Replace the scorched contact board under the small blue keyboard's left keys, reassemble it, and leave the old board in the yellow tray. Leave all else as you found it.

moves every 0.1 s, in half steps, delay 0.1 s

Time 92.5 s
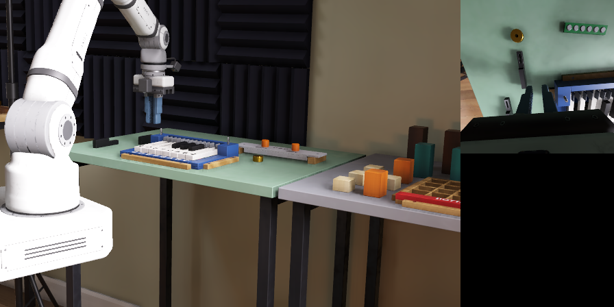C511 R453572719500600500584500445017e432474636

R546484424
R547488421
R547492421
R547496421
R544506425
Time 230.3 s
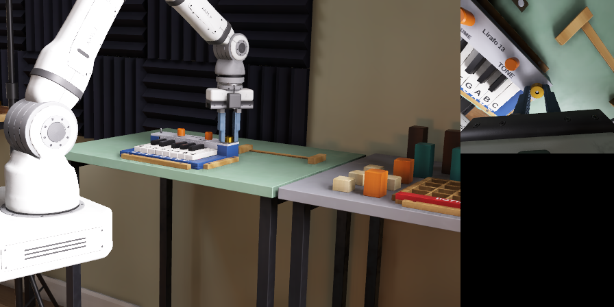C511 R507576674500600500598500522023e451469617

R502498504499622498500
R503498503499620498500
R503500503499620498500
R503500503499622498500
R503500503499622498500
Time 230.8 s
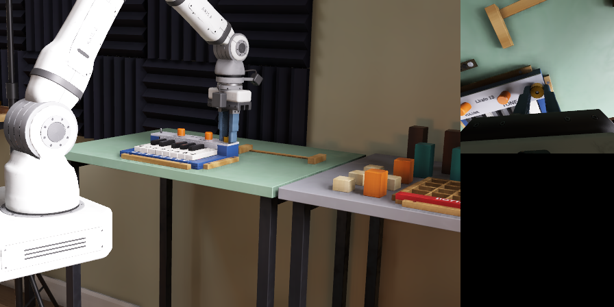C511 R507576674499600500562500422023e452469617

R505500502498620496500
R505498502498620496500
R504498500498620496500
R504498500499622498500
R504498500499622498500
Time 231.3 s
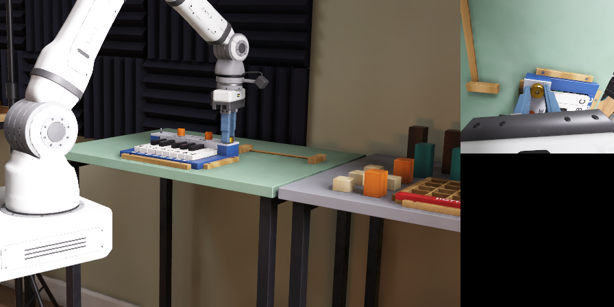C511 R507576674499600500467500406023e452469617

R504498498498620496500
R504498498497620497500
R502498499499622498500
R502498499499622498500
R500498500499612498510
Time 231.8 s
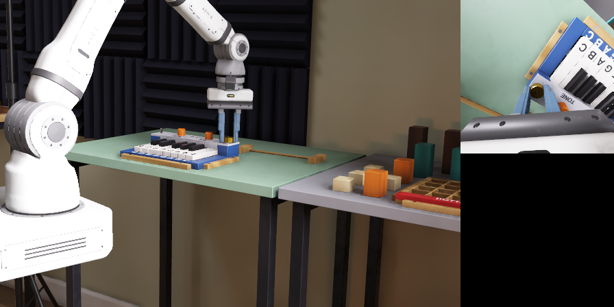C511 R507576674500600500400500501023e452469617

R500498500499570498508
R500498500499526498500
hold
R500500500500492500500
R500500500500450500500
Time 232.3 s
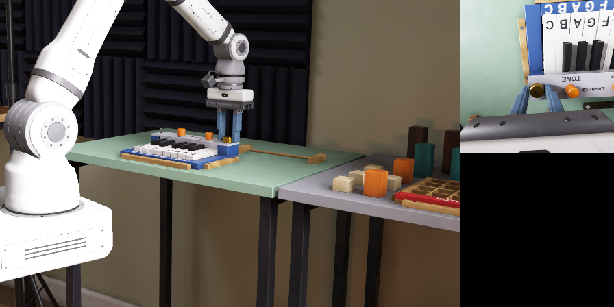C511 R507576674500600500415500552031e452469617

R500500500501406502500
R500500500501384502500
R499500498500380500500
R499500498500378500500
R500500500501378502500
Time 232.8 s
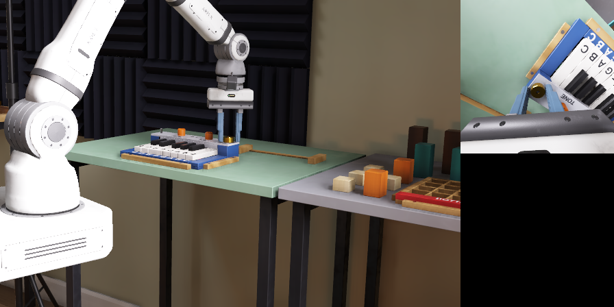C511 R507576674500600500403500475031e452469617

R500500500501380502500
R500500500500380500500
R500498500500378500500
R500500500501378502500
R500500500501380502500
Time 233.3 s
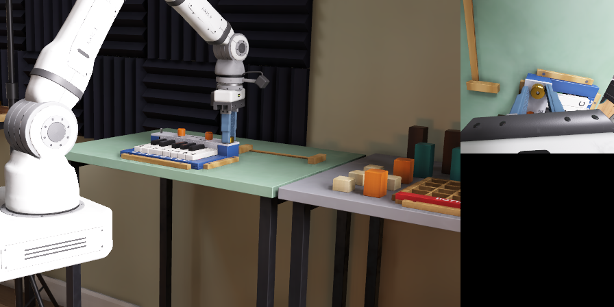C511 R507576674500600500481500402031e451469617

R500500500500380500500
R500498500500380500500
R500498500501380502500
R500500500501380502500
R500500500500378500500
